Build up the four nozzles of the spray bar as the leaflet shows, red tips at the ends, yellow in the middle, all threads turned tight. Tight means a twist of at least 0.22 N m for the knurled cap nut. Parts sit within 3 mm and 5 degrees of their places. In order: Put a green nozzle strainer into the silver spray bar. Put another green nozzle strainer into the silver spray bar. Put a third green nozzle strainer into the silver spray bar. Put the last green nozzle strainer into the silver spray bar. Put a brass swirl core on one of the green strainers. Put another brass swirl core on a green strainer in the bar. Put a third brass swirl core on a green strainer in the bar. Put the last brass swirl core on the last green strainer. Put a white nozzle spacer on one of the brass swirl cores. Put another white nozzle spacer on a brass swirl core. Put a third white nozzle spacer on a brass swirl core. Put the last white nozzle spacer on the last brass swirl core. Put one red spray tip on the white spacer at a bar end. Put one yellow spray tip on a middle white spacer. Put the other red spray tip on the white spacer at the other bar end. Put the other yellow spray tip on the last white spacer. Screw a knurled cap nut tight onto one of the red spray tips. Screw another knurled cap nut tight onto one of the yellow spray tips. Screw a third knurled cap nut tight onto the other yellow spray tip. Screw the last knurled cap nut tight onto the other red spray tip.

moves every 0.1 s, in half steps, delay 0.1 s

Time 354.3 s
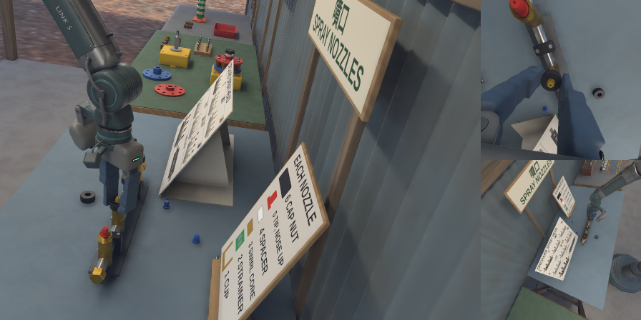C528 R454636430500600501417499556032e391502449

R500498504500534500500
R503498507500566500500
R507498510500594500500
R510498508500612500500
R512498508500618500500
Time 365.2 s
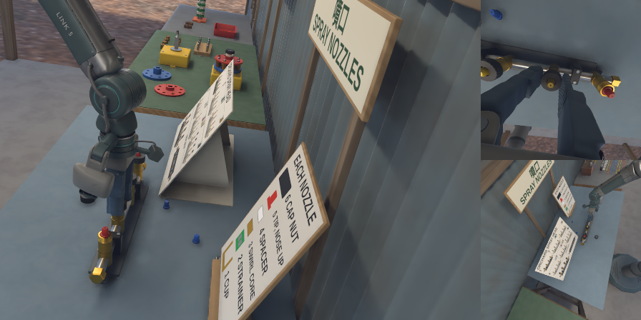C528 R457637424501600499491499400032e391505446

hold
hold
hold
R498498501500498500500
R500498500500488500500
R503496497500472500500
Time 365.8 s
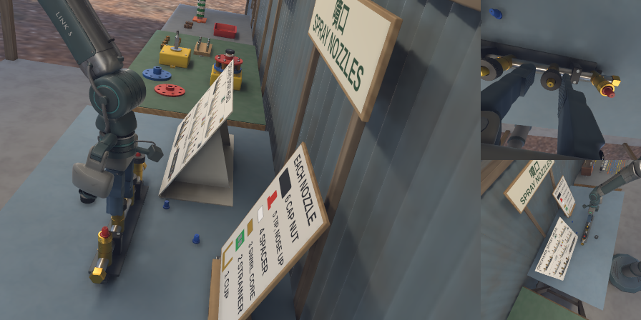C528 R457637424501600499492499400044e391505446

R507496497500444500500
R510496502499416498500
R512498508499402498500
R512496512499400498500
R510496513500398500500
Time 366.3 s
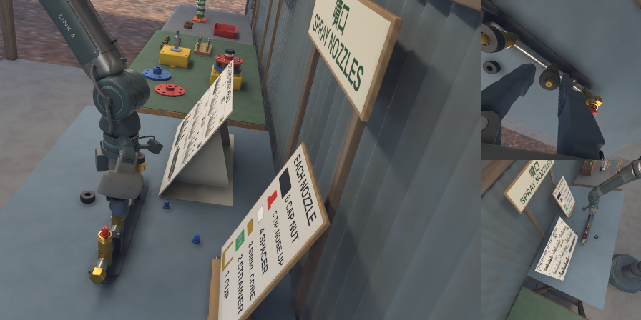C528 R459637424501600499545498411044e392506446

R509496514500398500500
R505496515500398500500
R501496517499404498500
R496496515499428498500
R493498510500454500476
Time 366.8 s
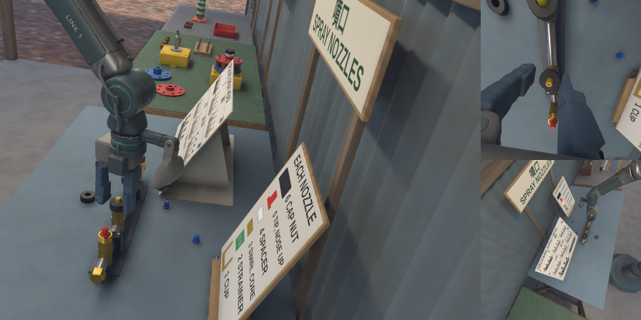C528 R462637427502600500598498478044e393507448

R494498505500478500500
hold
hold
hold
hold
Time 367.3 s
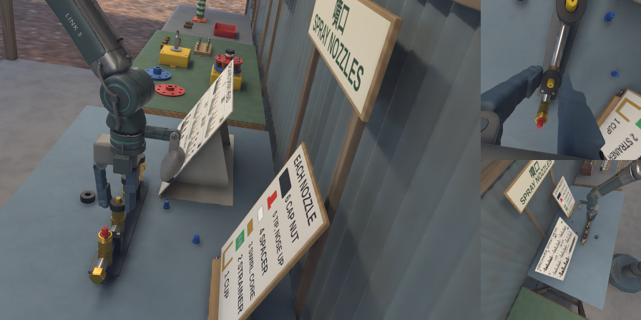C528 R461637428502600500600498500032e393507448

R496496502500506500500
R497496497500524500500
R496496495500548500500
R495496489500580500500
R491496486500606500500
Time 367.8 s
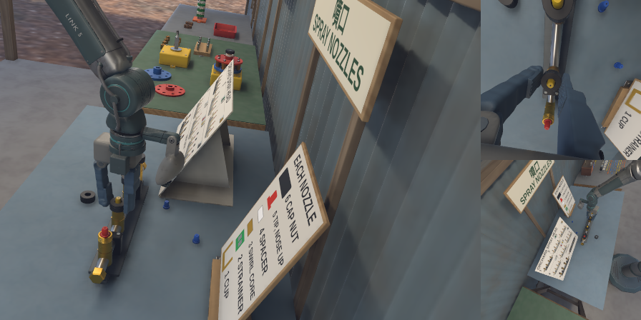C528 R461637427502600499598498478032e393507448

R487496486500618500500
R486496489500620500500
R482496491500620500500
R481496493500616500500
R483496497500596500500
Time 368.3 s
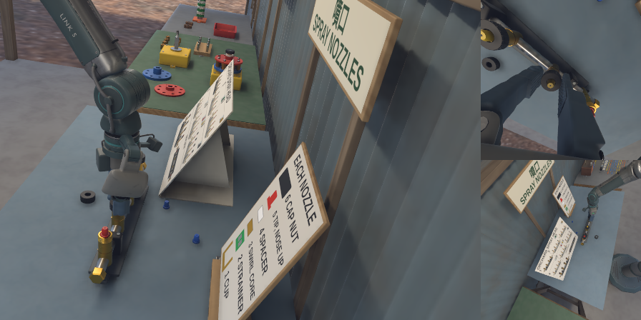C528 R459637424502600499534498406032e392506447

R485498500500572500500
R493498503500542500500
hold
hold
hold
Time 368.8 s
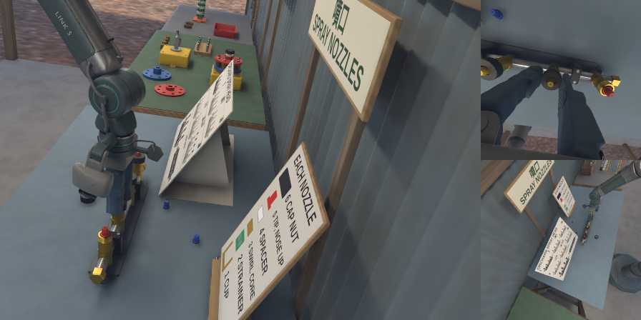C528 R457637424501600499492499400032e391505446

R498498501500500500512
hold
hold
hold
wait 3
R497498503500496500500
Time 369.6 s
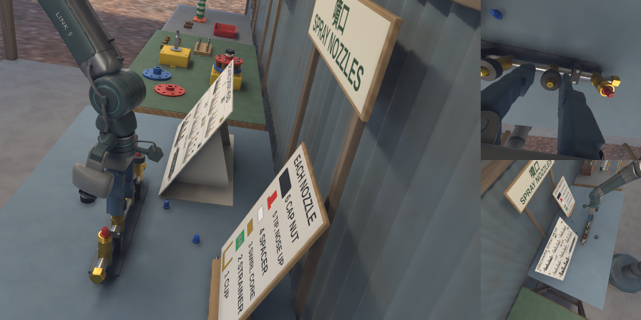C528 R457637424501600499491499400044e391505446

R500498500500478500500
R504498498500456500500
R507498501500436500500
R507498506499428498500
R503496507499450498500
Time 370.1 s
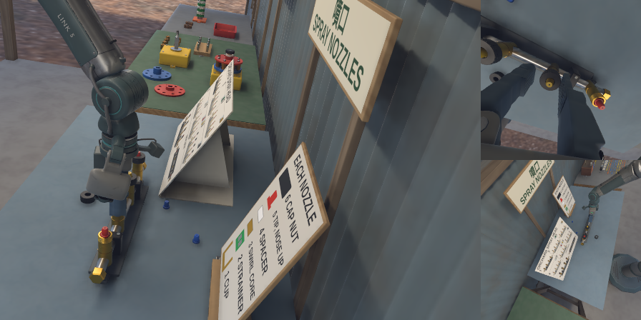C528 R458637424501600499525499403044e392506446

R500496504499478498471
R497496503500496500500
hold
hold
R496496502500504500500
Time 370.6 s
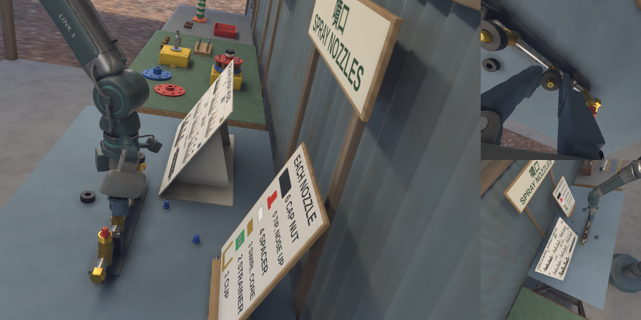C528 R459637424502600499541498409032e392506446

R494496501500520500500
R491496500500538500500
R489496501500548500500
R489496501502548499500
R493496503502534499500
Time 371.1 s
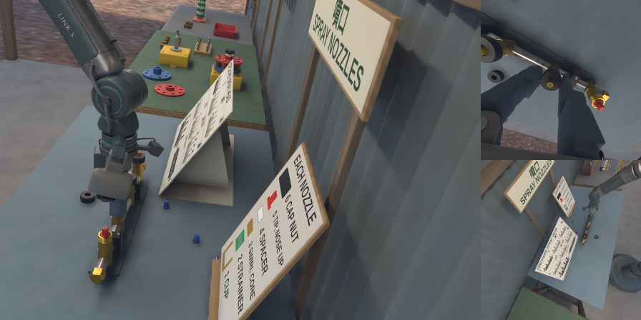C528 R458637424501600498518498402033e392505446

hold
hold
hold
R499494503500502500511
hold
hold
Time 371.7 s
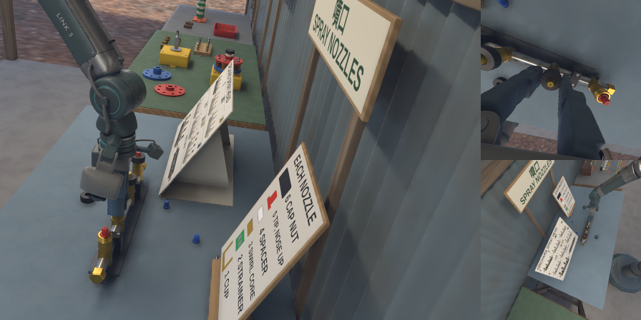C528 R457637424501600498508498400035e391505446

hold
hold
hold
R498476501
R495456503500498500500
R478446528500484500500
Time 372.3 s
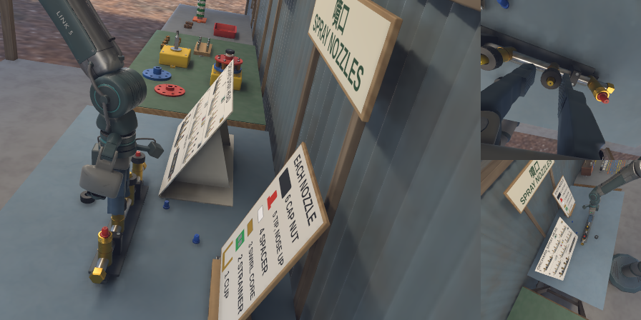C528 R458635424501600499508498400044e391505446

R456460558500468500500
R442482584500454500500
R435506594501446502500
R434526595501442502500
R436540591503442501500
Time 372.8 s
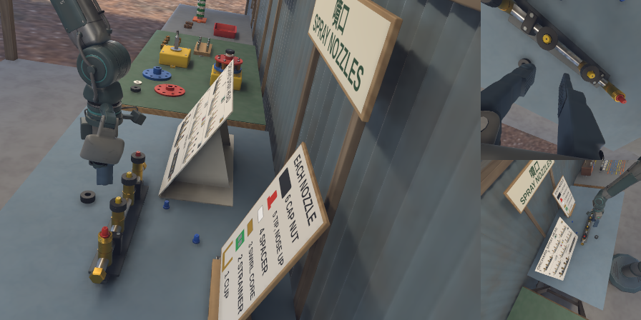C528 R446630441501600499541498409044e387491454

R444558579503446501500
R456572562503452501500
R474570539500464500500
R487554519500476500500
R494526507500488500500
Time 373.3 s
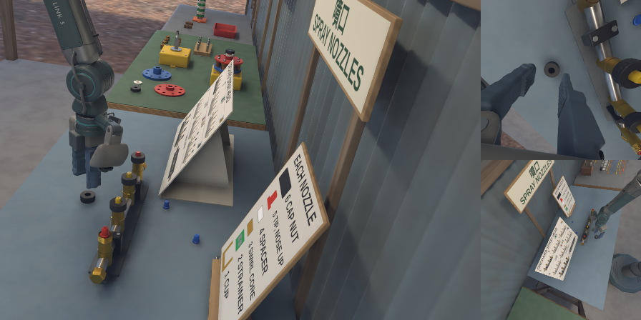C528 R435646456501600499574499433044e391495463

R496508502
hold
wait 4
R500496500
hold
R498498501
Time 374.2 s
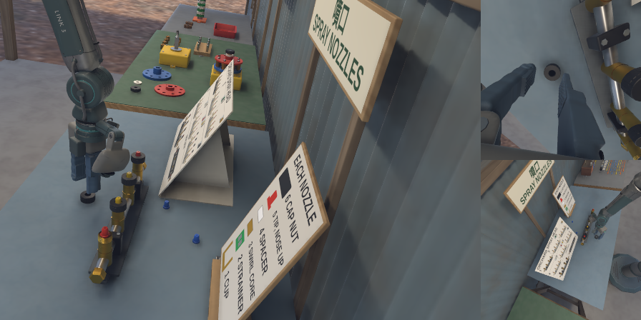C528 R435649457501600500576499436044e392498463

hold
R496500502
R498510501
R498524501
R498530501
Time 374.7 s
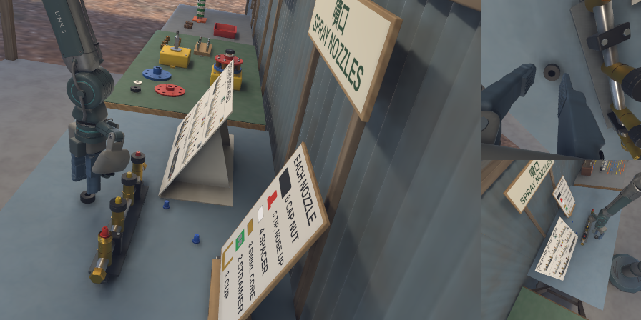C528 R435650457501600500576499436044e393499463

R496528502
R496520502
R496516502
R499508503
R498506501
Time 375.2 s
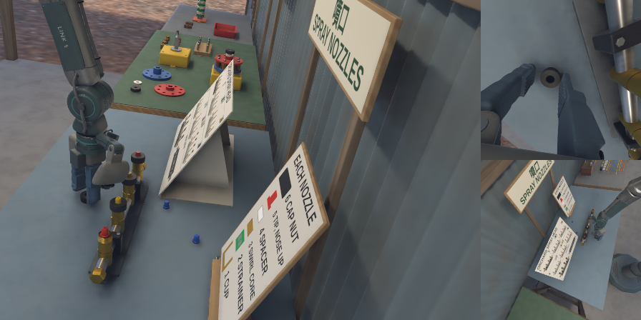C528 R435657457501600500576499436044e395505463

hold
hold
hold
R498496501502500499476
hold
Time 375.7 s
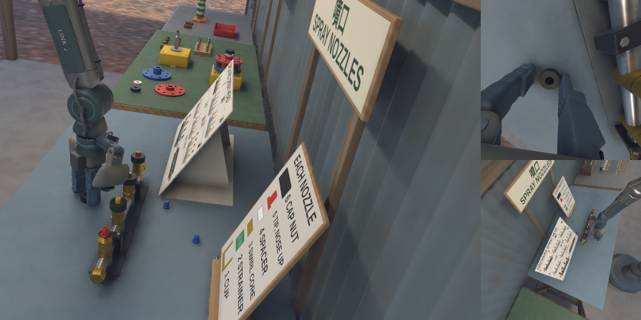C528 R435658457501600500576499436044e395506463

R498498501500500500500
hold
hold
hold
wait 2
R498472501500490500500
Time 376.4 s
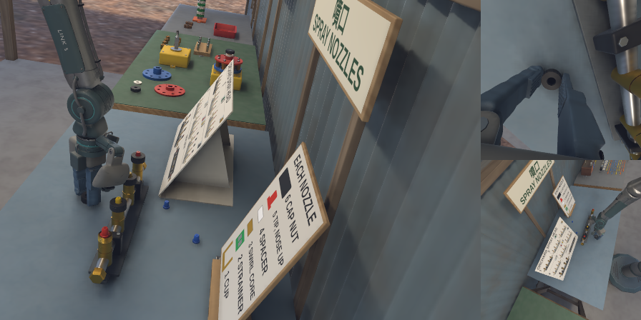C528 R435658456501600500576499436032e395506462

R499444498500474500500
R509416482499444498500
R516408464500418500500
R526414446500402500500
R531430439500400500500
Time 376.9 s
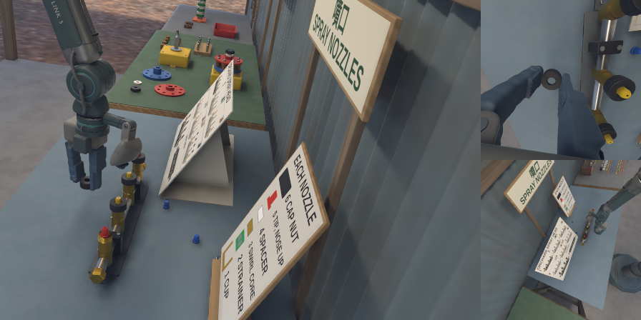C528 R438641452501600500597499475032e391495461

R533446434499400498500
R537454432499400498500
R536462430499398498500
R537466428497398499500
R538470425497398499500
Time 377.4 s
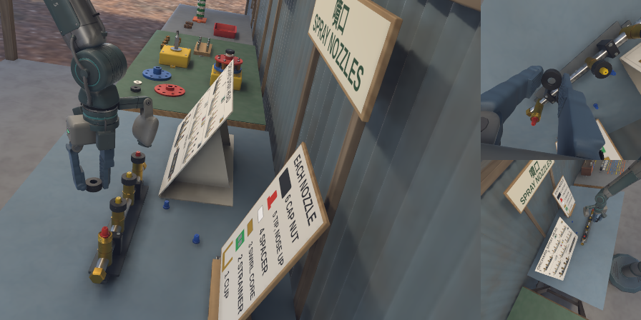C528 R447629434502600501580498560032e387491452

R539472422500400500500
R544474418500400500500
R543480416500404500500
R536496430499422498500
R524512451499444498500
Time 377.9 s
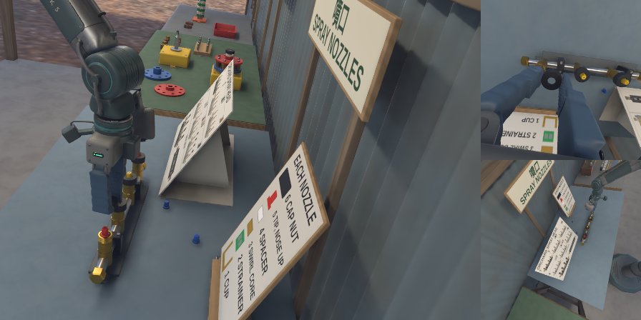C528 R458624413500600502507498600032e387499442

R511512477499468498500
R503502492
hold
hold
hold
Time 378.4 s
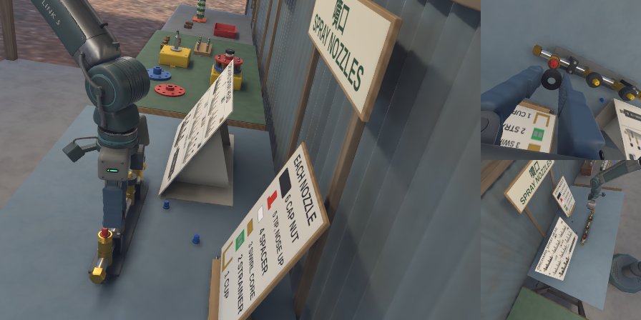C528 R461626408501600501487499599032e389505438

hold
R487498500
R478500495
R475508494
R482516495
R488524499
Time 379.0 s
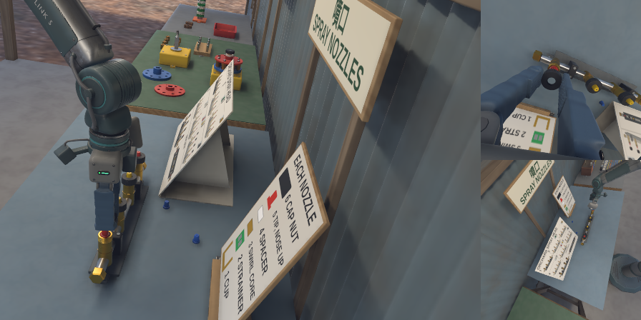C528 R458627407501600501487499599032e388504437

R494526501498498501500
R495520503498482501500
R494514501499464498500
R491508500499444498500
R488504497500434500500
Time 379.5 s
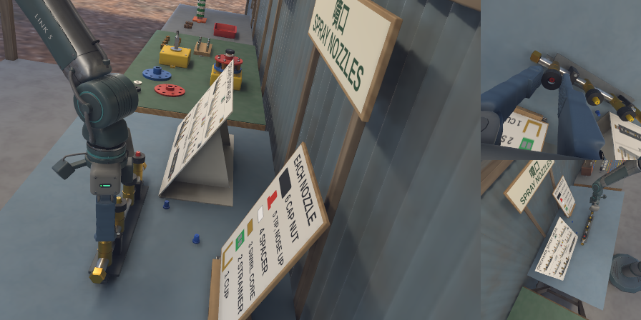C528 R456633407501600501471499596032e389507436

R489502496500432500500
R491500495500438500500
R494500501500452500500
R495496503500466500500
R495496503500474500500
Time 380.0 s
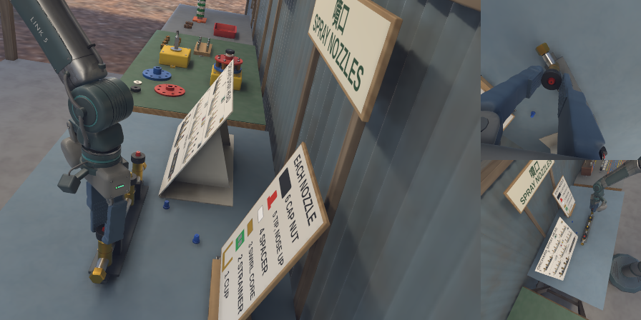C528 R455634406500600501427499569032e388507436

R491496500500476500500
R492496497500476500500
R493496494500476500500
R497496493500478500500
R499496494499478498500
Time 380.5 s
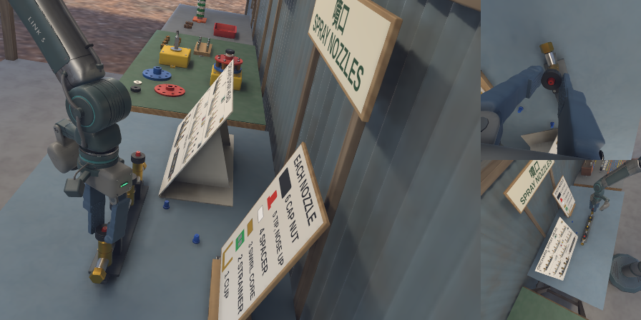C528 R454634405500600501414499551032e388507435

R501496497499478498500
R502496499497476499500
R501496502498476501500
R499496503500476500500
R497496503499476498500
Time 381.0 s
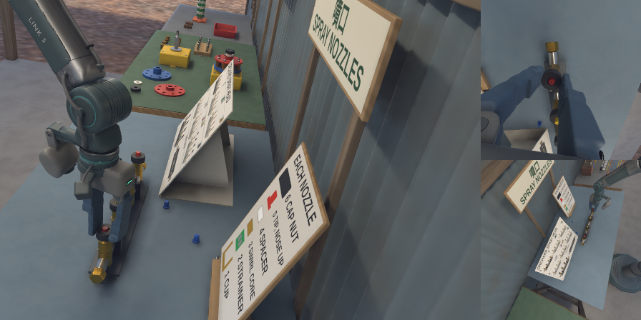C528 R454634404499600500405499532032e388508435

R496496502499478498500
R496498500500486500500
R497500499502498499500
R499504503500524500500
R501504506500550500500
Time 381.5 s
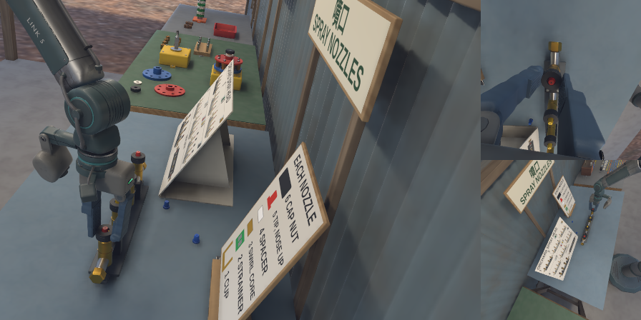C528 R454635404500600500402500522032e388508435

R503502512500582500500
R507502515500608500500
R510502513500620500500
R512500512501622497500
R515500508501624497500
